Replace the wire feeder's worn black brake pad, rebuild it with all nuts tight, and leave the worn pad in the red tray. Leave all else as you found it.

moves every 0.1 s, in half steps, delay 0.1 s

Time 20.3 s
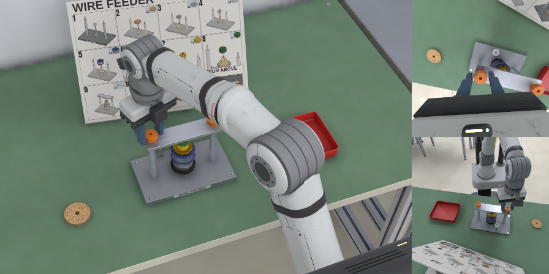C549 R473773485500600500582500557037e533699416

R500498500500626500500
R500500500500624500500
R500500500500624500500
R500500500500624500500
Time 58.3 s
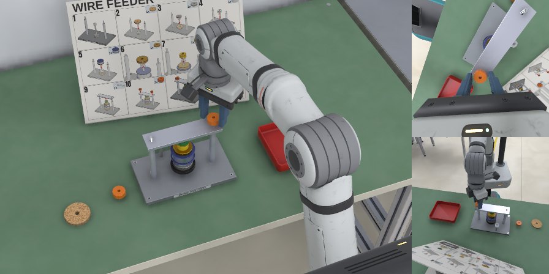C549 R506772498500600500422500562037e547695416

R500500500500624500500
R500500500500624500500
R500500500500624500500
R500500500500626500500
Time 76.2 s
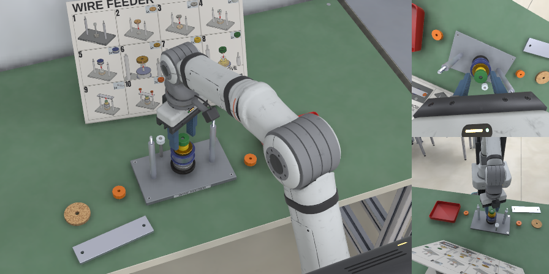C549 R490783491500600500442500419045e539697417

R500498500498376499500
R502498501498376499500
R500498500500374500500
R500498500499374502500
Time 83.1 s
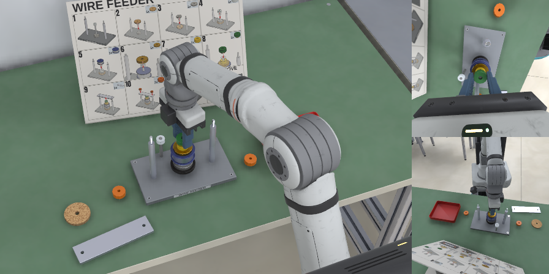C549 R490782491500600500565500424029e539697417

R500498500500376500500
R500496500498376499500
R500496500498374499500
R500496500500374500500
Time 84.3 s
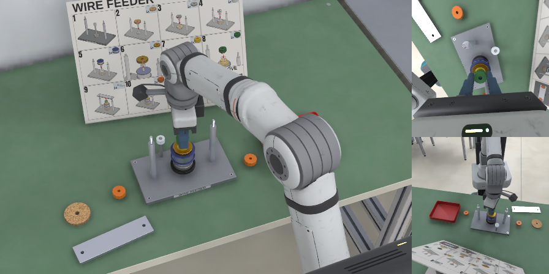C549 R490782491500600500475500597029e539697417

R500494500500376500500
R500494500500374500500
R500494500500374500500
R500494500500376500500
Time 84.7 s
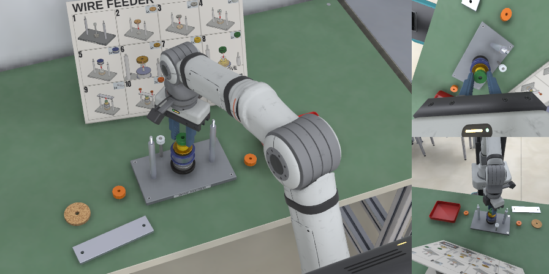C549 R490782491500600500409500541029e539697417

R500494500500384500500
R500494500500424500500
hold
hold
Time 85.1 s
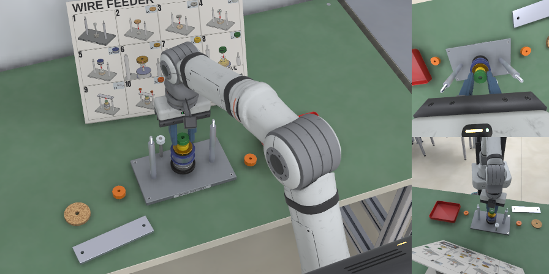C549 R490782491500600500406500467029e540697417

hold
R500496500500550500510
R500500500500598500509
R500500500500624500500
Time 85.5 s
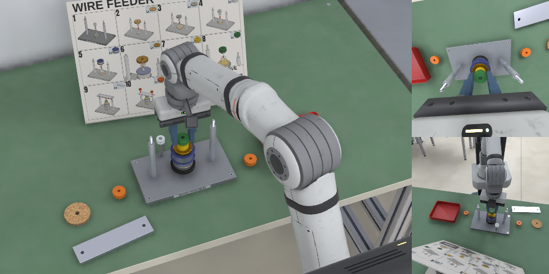C549 R490782491500600500403500476029e540697417

R501502498498626499500
R501502498498624499500
R500500500501624498500
R500500500501624498500
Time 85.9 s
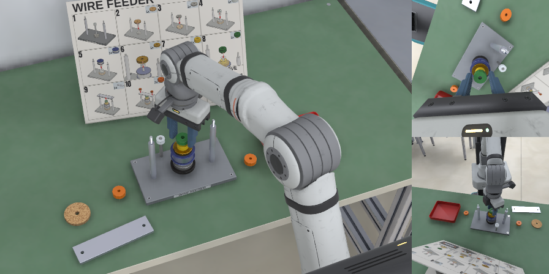C549 R490782491500600500420500560038e539697417

R500500500500624500500
R500500500500626500500
R500500500500626500500
R500500500500624500500
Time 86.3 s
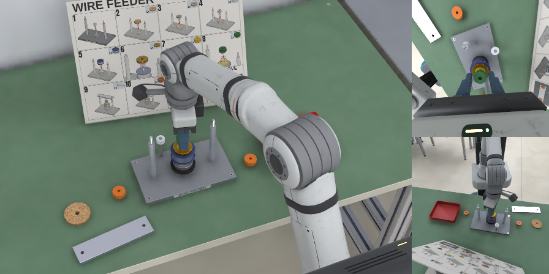C549 R490782491500600500497500600038e539697417

R500500500502624501500
R500500500500624500500
R501498498500624500500
R501500498500624500500
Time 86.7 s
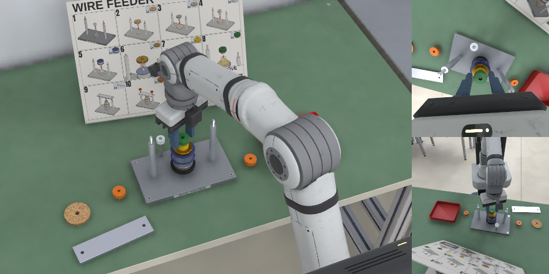C549 R490782491500600500569500573038e539697417

R500498500500624500500
R500498500500626500500
R500500500500626500500
R500500500502624501500
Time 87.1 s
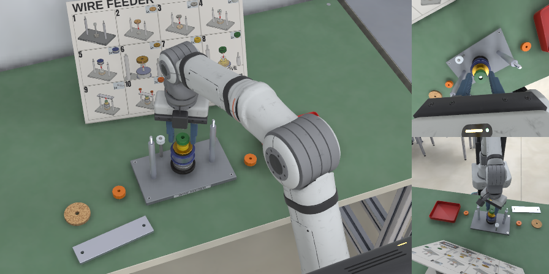C549 R490782491500600500600499492038e539697417

R500500500502624501500
R500500500500624500500
R501500498500624500500
R500500500500624500500
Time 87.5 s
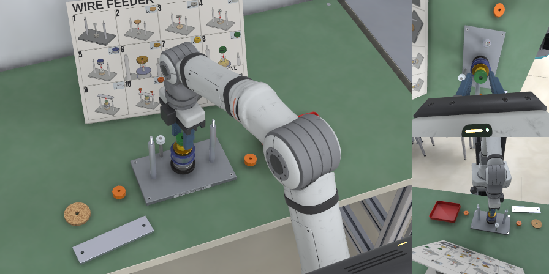C549 R490782491500600500556500417038e539697417

R500498500500624500500
R500498500500626500500
R500500500502618501500
R500500500502574501500
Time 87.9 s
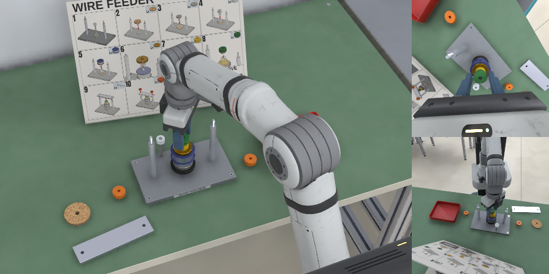C549 R490782491500600499460500408038e539697418

R500500500500528500500
hold
hold
R501498498500450500481
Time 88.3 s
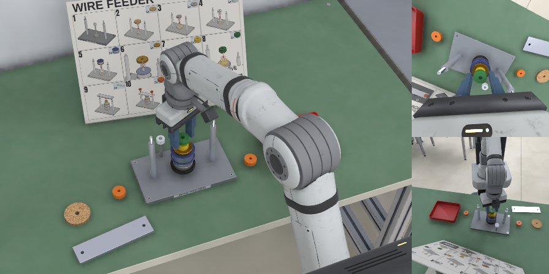C549 R490782491500600500432500426038e539697417

R501498498500402500500
R500498500500378500500
R500498500500376500500
R500498500500374500500
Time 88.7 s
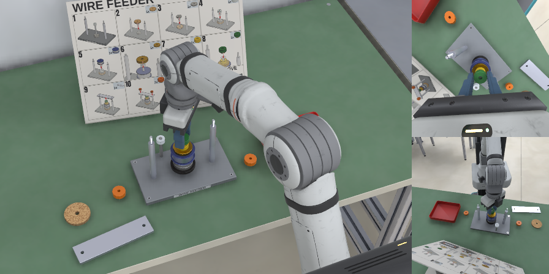C549 R490782491500600500481500402029e539697417

R500498500500374500500
R500498500500376500500
R500498500500376500500
R500498500500376500500
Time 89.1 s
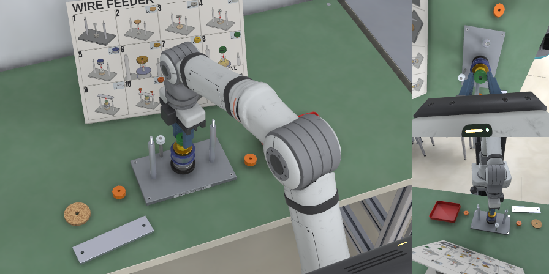C549 R490782491500600500565500424029e539697417

R500498500500376500500
R500498500500374500500
R500496500500374500500
R500496500500376500500
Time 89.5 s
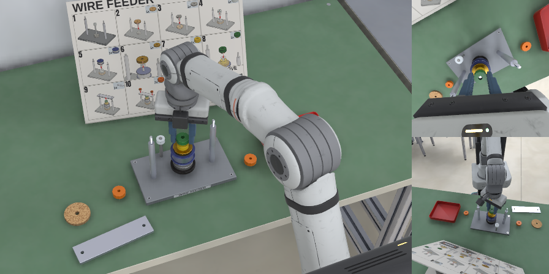C549 R490782491500600500600500492029e540697417

R500496500500376500500
R500496500500376500500
R500496500501374498500
R500496500501374498500
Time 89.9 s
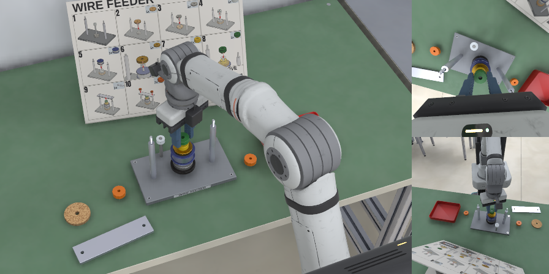C549 R490782491500600500560500580029e540697417

R500496500500376500500
R500496500500376500500
R500496500500376500500
R500496500500374500500
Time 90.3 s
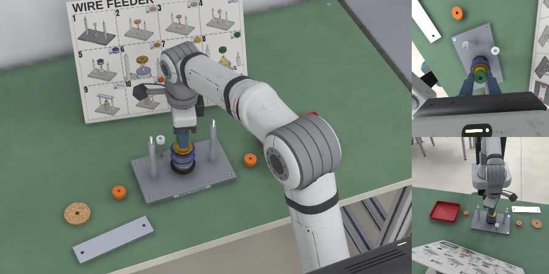C549 R490782491500600500475500597029e539697417

R500494500500374500500
R500494500500376500500
R500494500500376500500
R500494500500376500500
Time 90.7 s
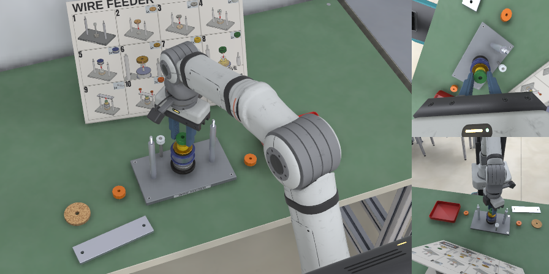C549 R490782491500600500409500541029e540697417

R500494500500384500500
R500494500500424500500
hold
hold
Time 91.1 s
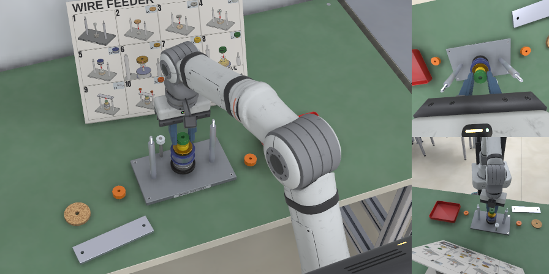C549 R490782491500600500406500467029e540697417

hold
R500498500500550500510
R500500500500600500508
R500500500500624500500
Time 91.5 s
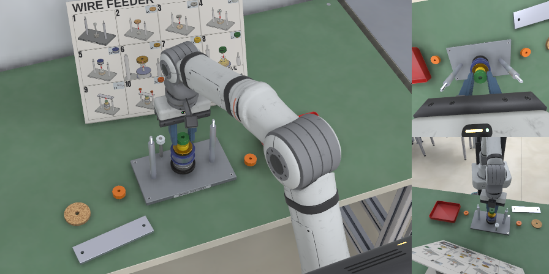C549 R490782491500600500403500476029e539697417

R500500500501624498500
R501502498501624498500
R501502498500624500500
R500500500500624500500
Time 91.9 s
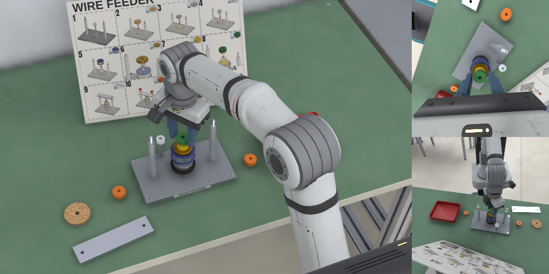C549 R490782491501600500414500551037e539697417

R500498500500624500500
R500500500500624500500
R501500498500626500500
R500500500500626500500
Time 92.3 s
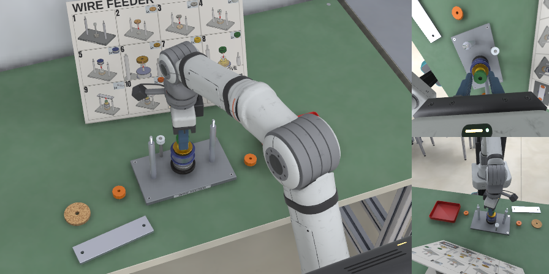C549 R490782491501600500497500600037e539697417

R500500500500624500500
R500500500502624501500
R500498500502624501500
R500498500500624500500
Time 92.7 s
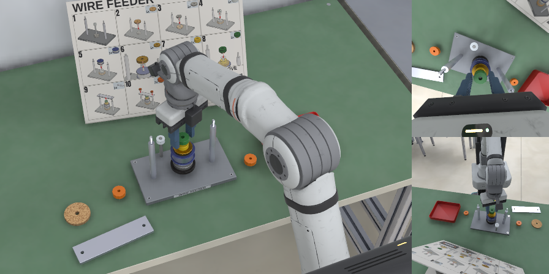C549 R490782491500600500576500565037e539697417

R500500500500624500500
R500500500500626500500
R501500498500626500500
R500500500500624500500
